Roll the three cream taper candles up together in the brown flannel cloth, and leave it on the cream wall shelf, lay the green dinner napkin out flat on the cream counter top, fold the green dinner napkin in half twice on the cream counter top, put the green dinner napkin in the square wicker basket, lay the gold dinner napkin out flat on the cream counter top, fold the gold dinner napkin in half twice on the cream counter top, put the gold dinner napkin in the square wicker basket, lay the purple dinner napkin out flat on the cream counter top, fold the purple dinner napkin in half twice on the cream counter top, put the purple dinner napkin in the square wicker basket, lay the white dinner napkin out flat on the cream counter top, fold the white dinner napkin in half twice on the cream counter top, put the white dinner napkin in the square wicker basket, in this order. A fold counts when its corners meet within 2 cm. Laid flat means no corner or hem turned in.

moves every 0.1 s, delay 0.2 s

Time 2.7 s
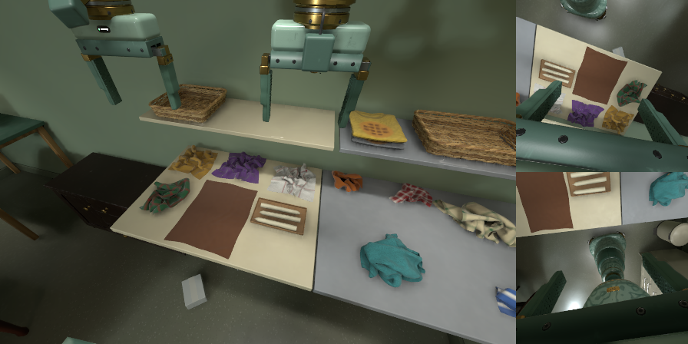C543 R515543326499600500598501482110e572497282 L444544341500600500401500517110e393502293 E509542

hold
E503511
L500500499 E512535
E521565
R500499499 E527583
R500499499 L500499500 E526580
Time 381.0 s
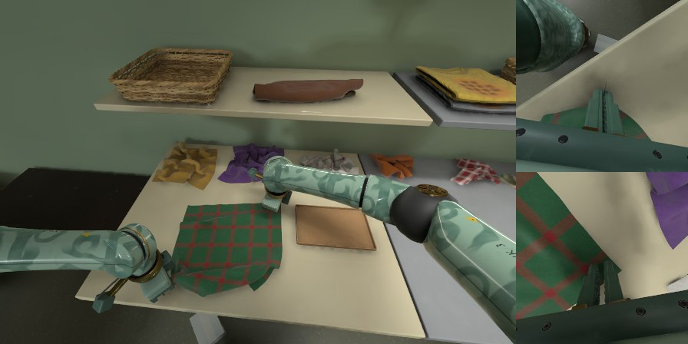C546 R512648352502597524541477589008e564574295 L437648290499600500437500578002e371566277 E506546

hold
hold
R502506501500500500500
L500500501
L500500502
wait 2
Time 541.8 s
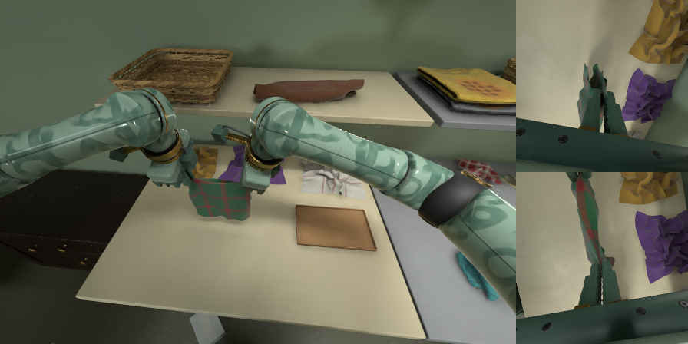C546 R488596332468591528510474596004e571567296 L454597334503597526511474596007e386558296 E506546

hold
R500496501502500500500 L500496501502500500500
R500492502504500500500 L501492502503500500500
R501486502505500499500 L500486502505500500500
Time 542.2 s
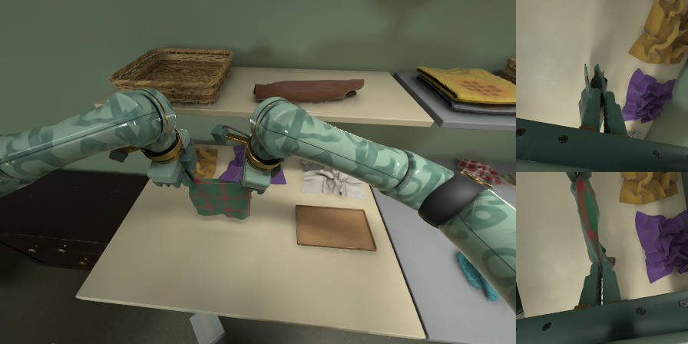C546 R488596332468591528510474596004e571567296 L454597334503597526511474596007e386558296 E506546

R501481503505500499500 L500480503506500499500e498495500
R500475504506500499500 L500474504506500499500e500492502
R500471505506500499500 L500471505506500500500
R501467505507500500500 L501467505507500500500
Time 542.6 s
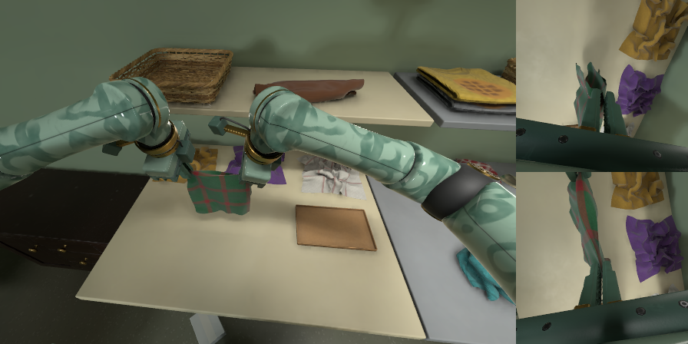C546 R488589333469589534510467594004e571564297 L454590335504594533510467594007e385556296 E506546

R501464506507501500500 L501464505507500499500
R501462506507501499500 L501461505507500499500
R501461506508500499500 L500461505507500499500
R501461506508500499500e497479502 L500462506508500500500
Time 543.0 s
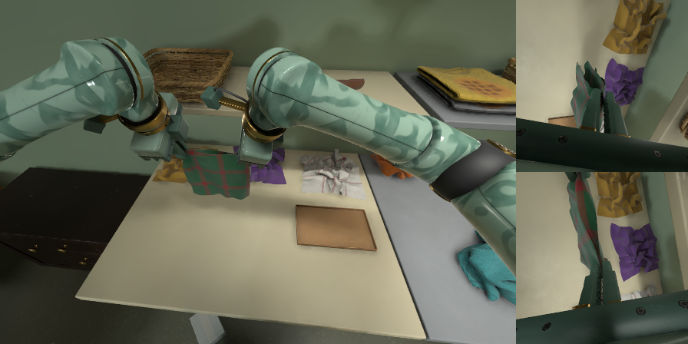C546 R488574336470585543510458590004e571555299 L454575338505590543510457590007e385549298 E506546

R501462505508500499500 L501462506508500500500
R501464505508500499500 L501463504507500499500
R500466504508500499500 L500465504508500499500
R500466504509500499500 L500466504509500499500e503488501
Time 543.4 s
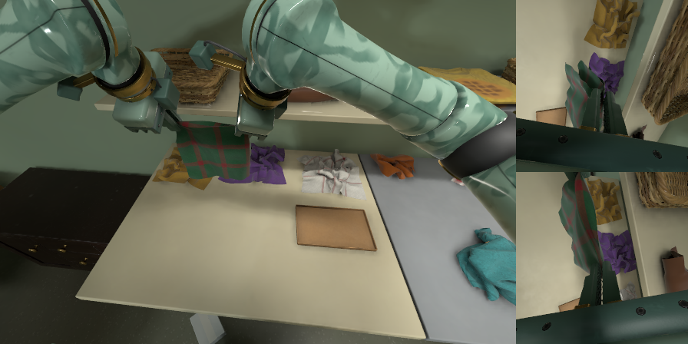C546 R489558338471580553509447584004e570545300 L454559341506585553509447584007e386541299 E506546

R500465504510500499500 L500465504510500499500e502491501
R501464504511500499500 L500464503511499499500
R501461504512500499500 L501462503512499499500
R501460504513500499500 L501460503513500499500
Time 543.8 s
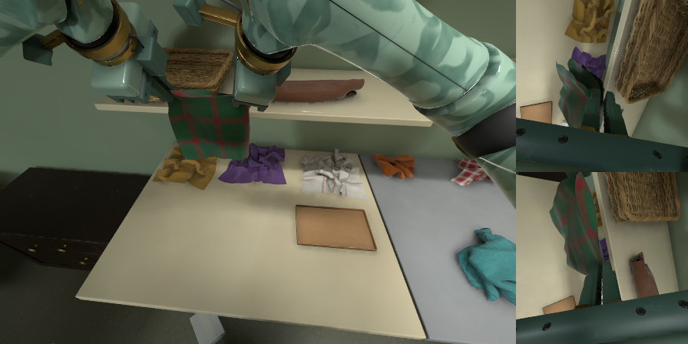C546 R489543340473572564508436576004e569536300 L454544343507577563508436577007e387535299 E506546

R501459504513500499500e496485498 L500459504513500499500
R500460504513500499500 L500459504513500499500
R500460504513500499500 L500460503513500499500
R500464503512500499500 L500464503512500499500
